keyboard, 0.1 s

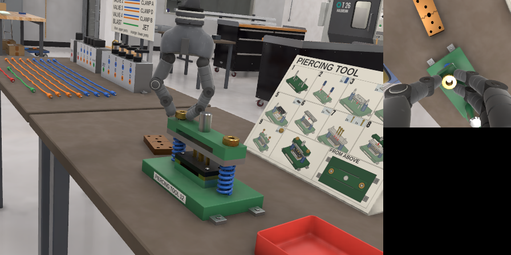R -2 210 905, 0 100 1, 99 0 -11, 22, tips 0 -22 176, 15 22 178, -15 23 177. Base. Camera 360, 3 27 96, 99 -10 0

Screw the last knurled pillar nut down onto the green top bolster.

> d2 e10 x16 thumb 0 1 0 index 0 -2 0 middle 0 -2 0
